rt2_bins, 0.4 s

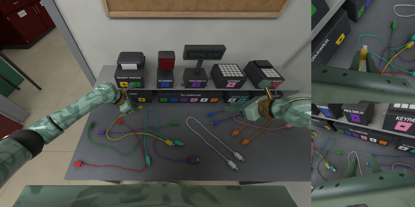R 428 -332 196, 58 36 -73, 53 -85 1, 35. L 496 102 86, 20 -50 -84, -93 -36 -1, 18. Base. Head 0 53. Camera 120 0 628, 60 0 -80, 0 -100 0

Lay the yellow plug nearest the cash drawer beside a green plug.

0 128 128 128 128 128 128 175 101 174 170 131 131 205 255 128 128 128 128 128
